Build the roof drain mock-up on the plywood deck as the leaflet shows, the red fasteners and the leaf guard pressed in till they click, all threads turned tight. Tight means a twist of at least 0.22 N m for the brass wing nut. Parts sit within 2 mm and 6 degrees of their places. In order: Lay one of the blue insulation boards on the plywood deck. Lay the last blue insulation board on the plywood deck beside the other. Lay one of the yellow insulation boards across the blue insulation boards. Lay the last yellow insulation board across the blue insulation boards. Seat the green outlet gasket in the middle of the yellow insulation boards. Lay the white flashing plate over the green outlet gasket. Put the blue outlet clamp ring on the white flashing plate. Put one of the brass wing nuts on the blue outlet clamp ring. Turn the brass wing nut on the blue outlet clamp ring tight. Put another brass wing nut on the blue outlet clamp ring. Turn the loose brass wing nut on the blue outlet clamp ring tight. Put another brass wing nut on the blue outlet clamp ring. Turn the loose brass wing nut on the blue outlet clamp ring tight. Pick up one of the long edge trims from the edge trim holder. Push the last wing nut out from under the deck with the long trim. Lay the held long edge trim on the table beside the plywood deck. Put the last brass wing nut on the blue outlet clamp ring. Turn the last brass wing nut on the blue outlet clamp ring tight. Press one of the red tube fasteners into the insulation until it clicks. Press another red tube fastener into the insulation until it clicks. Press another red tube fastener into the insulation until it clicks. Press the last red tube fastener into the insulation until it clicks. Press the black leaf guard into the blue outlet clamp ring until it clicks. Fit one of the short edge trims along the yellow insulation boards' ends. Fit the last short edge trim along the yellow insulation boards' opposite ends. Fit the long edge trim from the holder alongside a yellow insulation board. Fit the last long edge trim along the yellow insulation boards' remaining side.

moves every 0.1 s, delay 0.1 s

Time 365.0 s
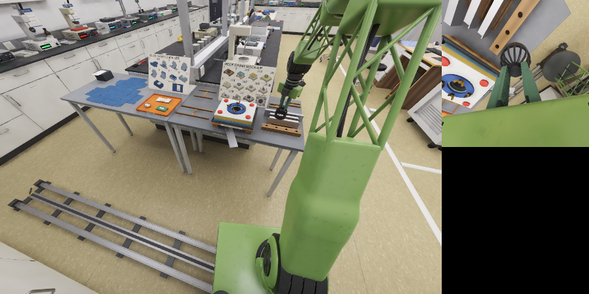C548 R584626436500600500562500422022e567489348 E505549

R446500535
R446500535
R447500535
R447501535
R447501535
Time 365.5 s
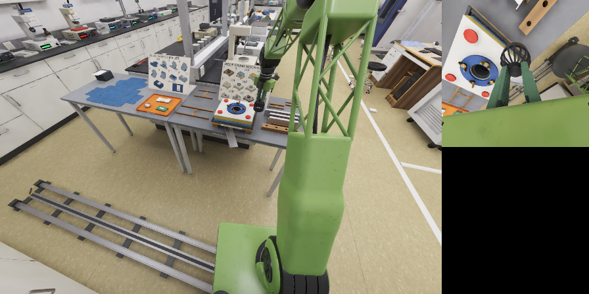C548 R554626455500600500562500422022e552497360 E505549

R446501534
R448500533
R456502529
R466505523
R481511513
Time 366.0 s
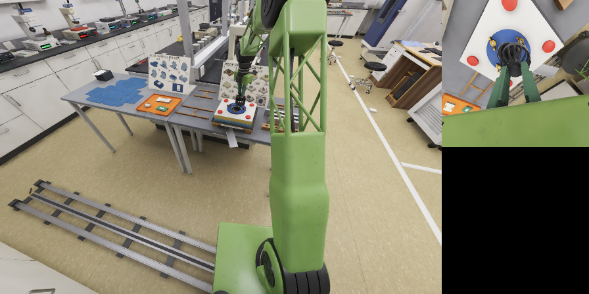C549 R529627472500600500562500422022e539507371 E505549

R493514504
R500510500
R500503500
hold
hold
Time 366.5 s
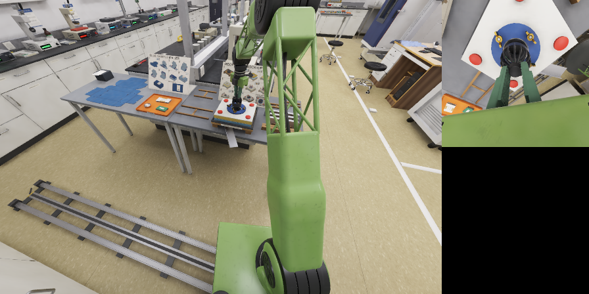C549 R527631473500600500562500422022e538509374 E505549

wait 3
R501509500
R502517500
R501519500
R500514500
R500512500
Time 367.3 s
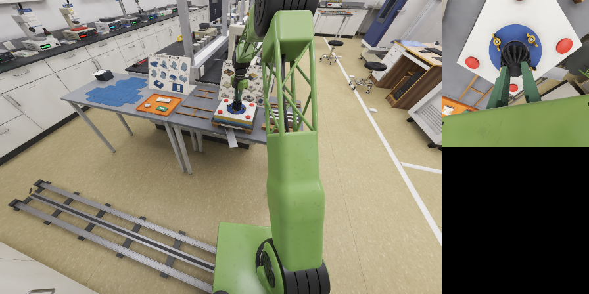C548 R528637473500600500562500422022e538511376 E505549

R500512501
R500510500
R501510500
R501509500
R501509500
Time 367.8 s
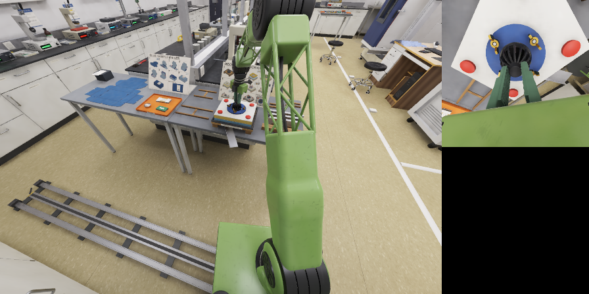C548 R528642473500600500562500422022e538513378 E505549

R501510500
R501513500
R501514500
R501513500
R501508500
R501503500
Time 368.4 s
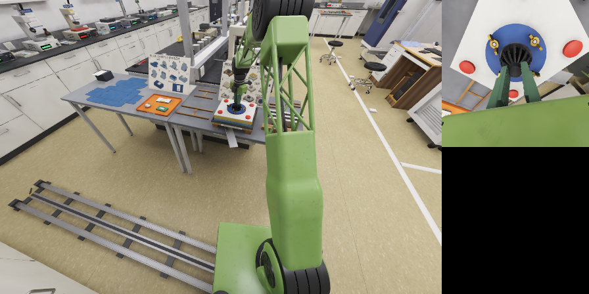C548 R528643473500600501562501422022e537514378 E505549

R502501500
hold
hold
R500500500500500500500
hold
hold
hold
R500500500
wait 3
R500500500500500500514
hold
hold
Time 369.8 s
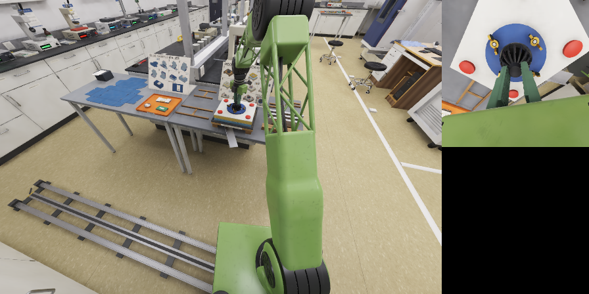C549 R528643473500600501562501422028e537513378 E505549

hold
R500497500
R501485500
R502471499499503500493
R505455497499508500500
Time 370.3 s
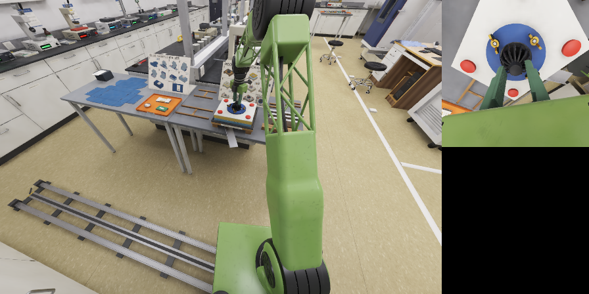C549 R528638473500600501562501421036e538511375 E505549

R511449493500513500500
R529463480500515500500
R546483469500515500500
R556496465500515500500
R559498465500516500500
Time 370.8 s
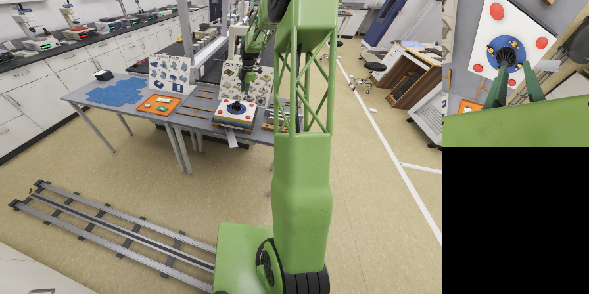C549 R543621463500600501540501409029e548498361 E505549

R563500473499516500500
R566501483499515500500
R568500495499515499500
R569501504500516499500
R568506509500516499500
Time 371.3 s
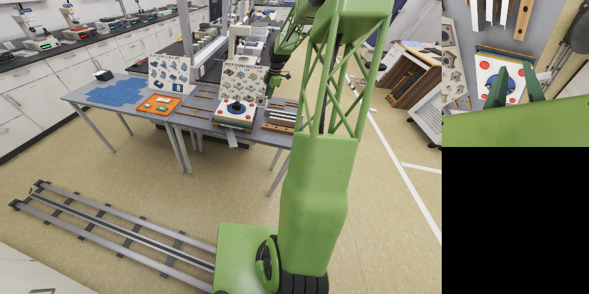C548 R578620453500600500512500401029e566496357 E505549

R563514508500516500500
R547532507500517500500
R529549505500517499500
R512555503500515499500
R503550501500512500500
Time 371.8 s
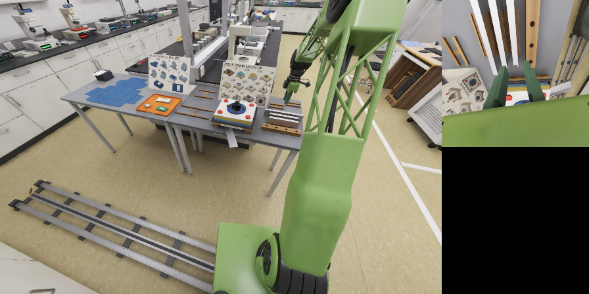C549 R603636456500600500481500402029e580506367 E505549

R500537500500508500500
R500525500500505499500
R499512499
R499504500
hold
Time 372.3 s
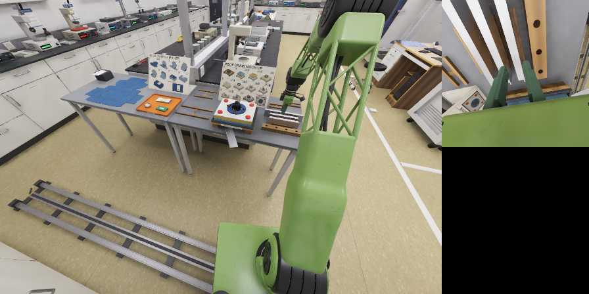C549 R604651456500600500470500405029e581512373 E505549

hold
hold
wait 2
R508509498
R516518495
R516525495
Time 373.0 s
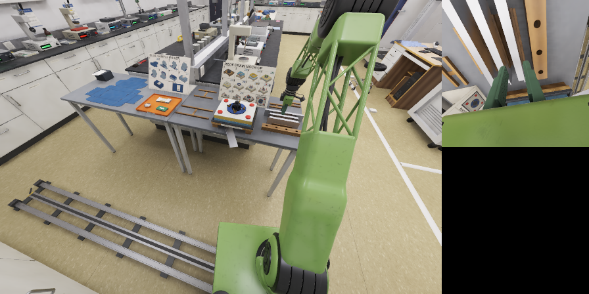C548 R606654456500600500470500405029e584513374 E505549

R510525497
R505523499
R502517500
R500508499
hold
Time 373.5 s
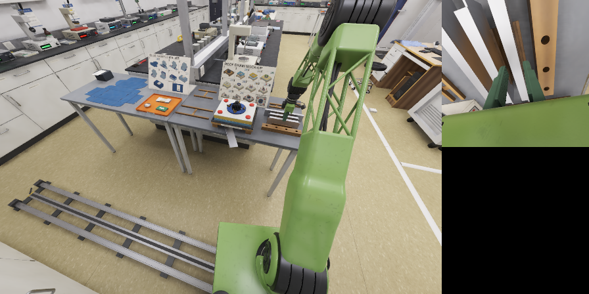C548 R610665455500600500470500405029e587518378 E505549

hold
R500499500500500500479
R500500500
hold
hold
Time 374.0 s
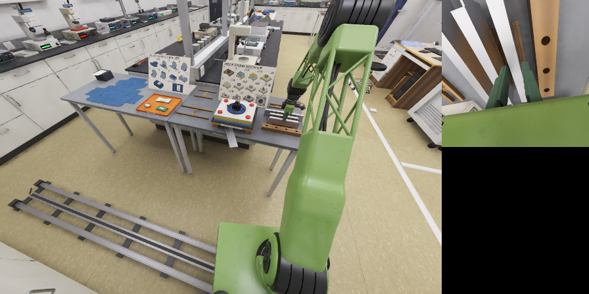C548 R610665455500600500470500405019e587518378 E505549

hold
hold
hold
hold
R500489500
R500476500
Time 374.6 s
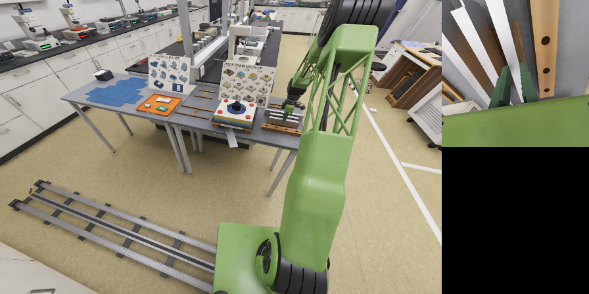C549 R610664454500600500470500405018e586518377 E505549

R499464500501499500500
R495461498500496500500
R479470488499484501500
R462483480499471501500
R452494476500463501500
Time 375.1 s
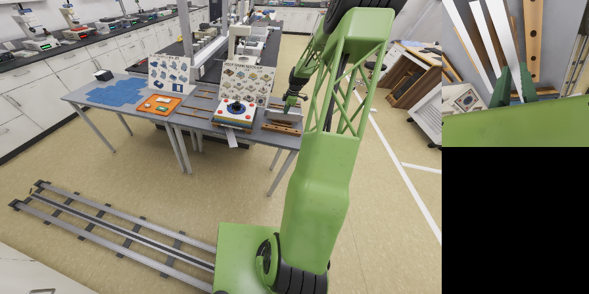C549 R601648450500600500493500400018e579507368 E505549

R449498477500460501500
R450499487499459501500
R452499500499459501500
R455501517499460502500
R457500529500460502500
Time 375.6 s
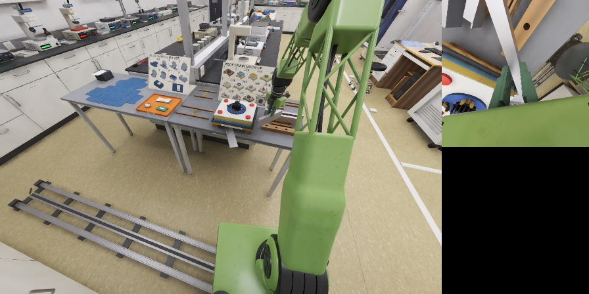C548 R575647447499600499564500424018e565503367 E505549

R462501535500463502500
R467500533500467501500
R475499526501475501500
R483500517501484501500
R493499508501492501500
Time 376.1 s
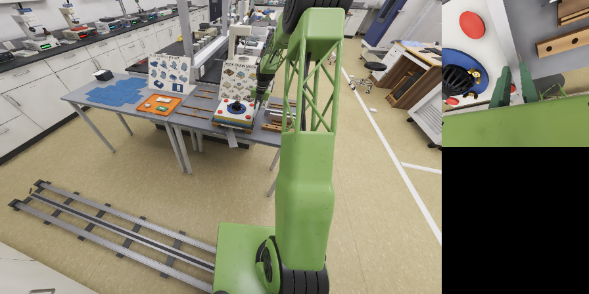C549 R559648462498600498595501468018e556510375 E505549

R498500503
hold
hold
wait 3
R499506500499500500500
R499511500
